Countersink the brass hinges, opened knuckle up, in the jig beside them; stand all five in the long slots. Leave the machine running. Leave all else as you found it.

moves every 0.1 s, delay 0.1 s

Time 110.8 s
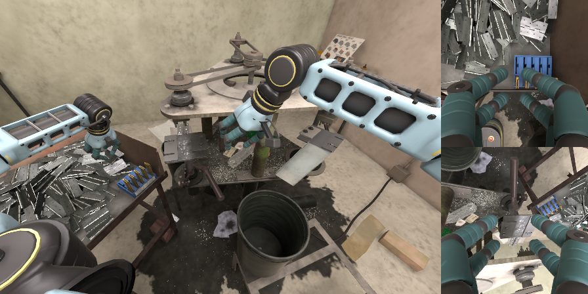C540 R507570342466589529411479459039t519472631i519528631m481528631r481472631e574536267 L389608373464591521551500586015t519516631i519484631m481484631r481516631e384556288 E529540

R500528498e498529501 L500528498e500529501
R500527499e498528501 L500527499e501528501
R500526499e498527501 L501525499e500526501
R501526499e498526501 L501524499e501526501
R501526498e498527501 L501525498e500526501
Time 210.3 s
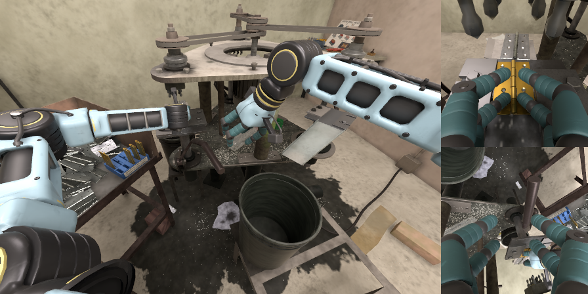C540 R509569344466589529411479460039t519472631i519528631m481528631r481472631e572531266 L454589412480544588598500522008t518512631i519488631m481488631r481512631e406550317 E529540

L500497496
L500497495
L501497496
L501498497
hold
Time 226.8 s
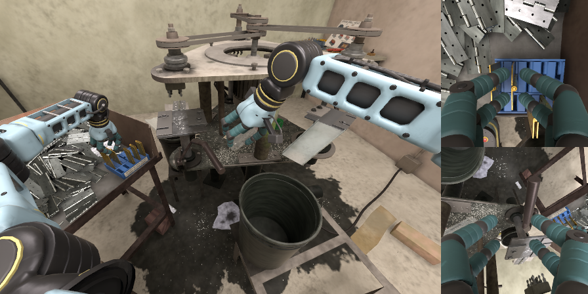C540 R509569344466589529411479460039t519472631i519528631m481528631r481472631e573531266 L383614388478597514552500586012t518514631i519486631m481486631r481514631e392556303 E529540

L526478500507500512500m500499500
L533487500507500511500
L534496499505500508500
L531503498
L522505498
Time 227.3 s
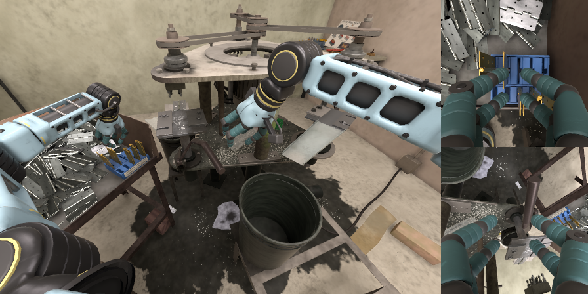C540 R509569344466589529411479460039t519472631i519528631m481528631r481472631e572531266 L393606388465591521551500586014t518515631i519485631m481485631r481515631e391556302 E529540

L513504498
hold
hold
hold
hold
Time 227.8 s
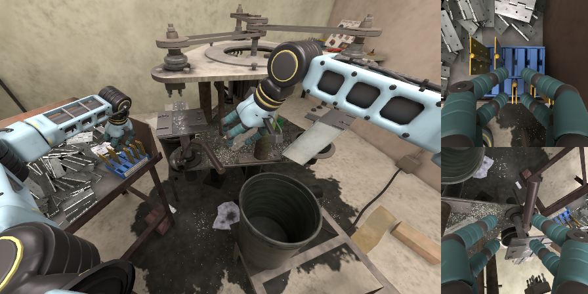C540 R509569344466589529411479460039t519472631i519528631m481528631r481472631e572531266 L397608388464591522551500586014t518515631i519485631m481485631r481515631e392556303 E529540

hold
hold
hold
hold
hold
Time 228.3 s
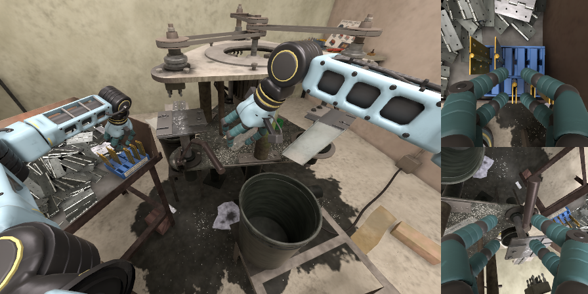C540 R509569344466589529411479460039t519472631i519528631m481528631r481472631e572531266 L397608388464591522551500586014t518515631i519485631m481485631r481515631e392556303 E529540

hold
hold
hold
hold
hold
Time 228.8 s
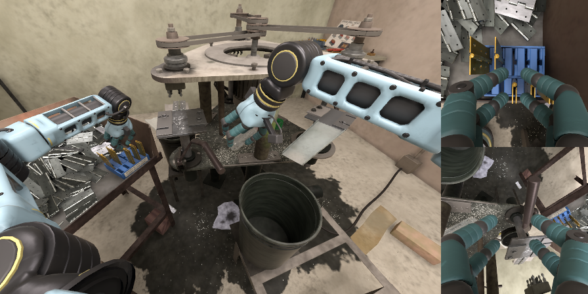C540 R509569344466589529411479460039t519472631i519528631m481528631r481472631e572531266 L397608388464591522551500586014t518515631i519485631m481485631r481515631e392556303 E529540

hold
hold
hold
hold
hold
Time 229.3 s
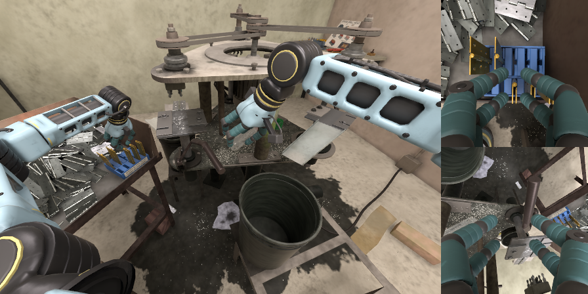C540 R509569344466589529411479460039t519472631i519528631m481528631r481472631e572531266 L397608388464591522551500586014t518515631i519485631m481485631r481515631e392556303 E529540

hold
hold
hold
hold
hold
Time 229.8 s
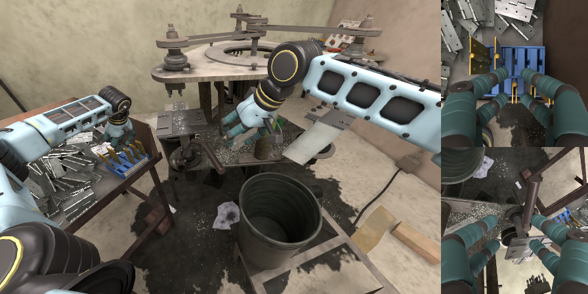C540 R509569344466589529411479460039t519472631i519528631m481528631r481472631e572531266 L397608388464591522551500586014t518515631i519485631m481485631r481515631e392556303 E529540

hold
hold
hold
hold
L503499497498500497500t500498499i500503499m500503499r500497499
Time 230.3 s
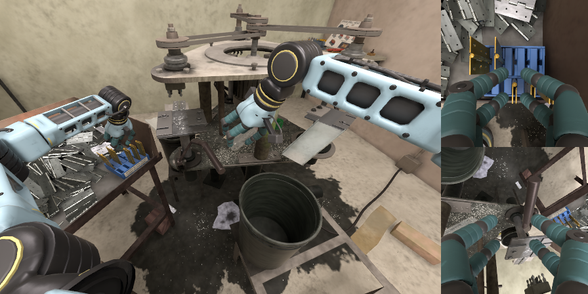C540 R509569344466589529411479460039t519472631i519528631m481528631r481472631e572531266 L397608388464591522551500586014t518515631i519485631m481485631r481515631e392556303 E529540

L505501496496500492500t500495498i500508497m500508497r500492497
L509503494492500487500t500498499i500503499m500503499r500498499
L511505492490500483500t500497499i500506498m500506498r500495498
L513506492489500481500t500502502i500496502m500497502r500503502
L513506493490500482500
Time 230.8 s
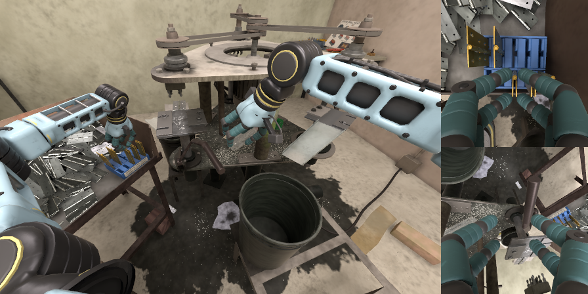C540 R509569344466589529411479460039t519472631i519528631m481528631r481472631e572531266 L399609386474595515551500586005t518512630i519490630m481490629r481511629e392555304 E529540

L510509494492500486500
L506513495495500491500t500501500
L503516497i500499500
L501516498m500499500
L500513498500500499500
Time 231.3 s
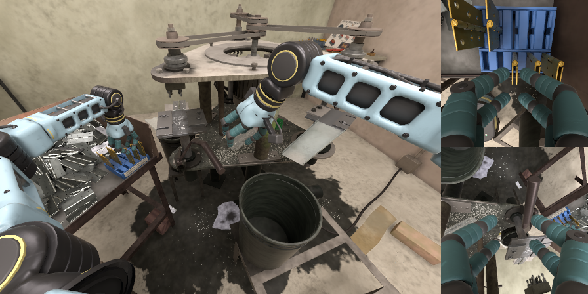C540 R509569344466589529411479460039t519472631i519528631m481528631r481472631e572531266 L403615384492600505551500586012t518514631i519486631m481487631r481514631e394556306 E529540

L500510499
hold
hold
hold
Lt500495500i500505500m500505500r500495500
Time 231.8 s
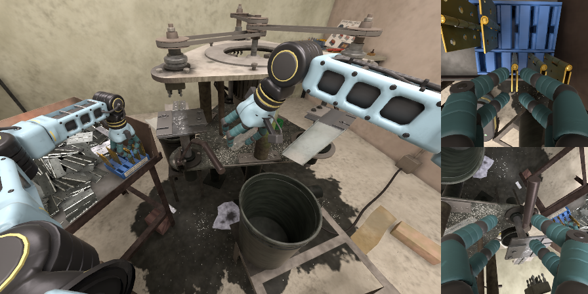C540 R509569344466589529411479460039t519472631i519528631m481528631r481472631e573531266 L403618384492600505551500586012t518514631i519486631m481486631r481514631e394556306 E529540

hold
Lt500495500i500505500m500505500r500495500
Lt501500500i500501500m500506500r500495500
Lm500505500r500495500
Lt500492496i500513494m500510495r500490495
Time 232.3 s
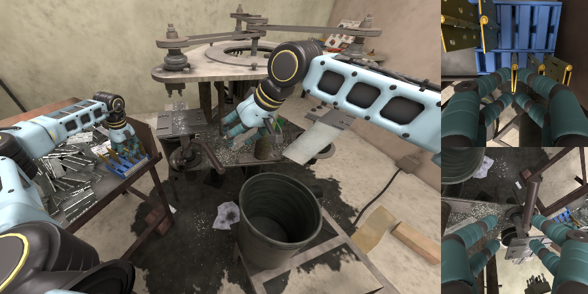C540 R509569344466589529411479460039t519472631i519528631m481528631r481472631e572531266 L403618384492600505551500586005t518510632i519489632m481492631r481508631e394556306 E529540

Lt500483492i500524487m500520487r500480487
Lt500478488i500531480m500528480r500472480
L501499498t500480489i500530481r500473482
Lm500526482
hold
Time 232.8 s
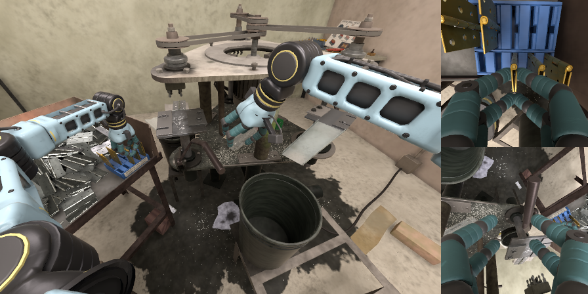C540 R509569344466589529411479460039t519472631i519528631m481528631r481472631e573531266 L403618384492600505551500586000t519508630i519491631m481495630r481505630e394556306 E529540

L500496499
L500492499
L500484499
L501477499
L501473498
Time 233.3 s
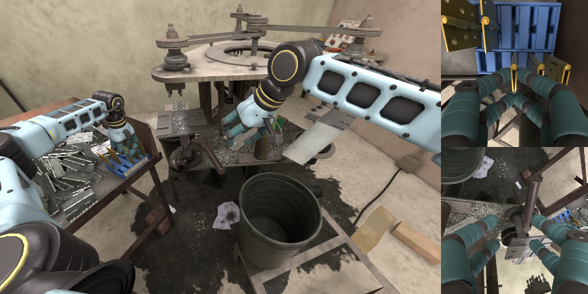C540 R509569344466589529411479460039t519472631i519528631m481528631r481472631e573531266 L403617384492600505551500586000t519508630i519491631m481495630r481505630e394556306 E529540

L501474499
L500481499
L500489499
hold
hold
